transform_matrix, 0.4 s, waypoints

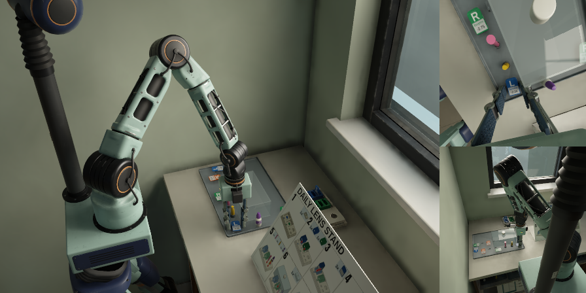R 389 60 31, 0 -1 -100, 99 -14 0, 37. Base. Camera 63 -978 1110, 22 79 -58, 96 -29 -4
matrix: 0.138 0.990 -0.004 0.389 0.990 -0.138 -0.008 0.060 -0.008 -0.003 -1.000 0.031; gripper: 0.037
base: 0.000 0.000 0.000

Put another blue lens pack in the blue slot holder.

matrix: 0.138 0.990 0.000 0.389 0.990 -0.138 0.004 0.060 0.004 0.000 -1.000 0.028
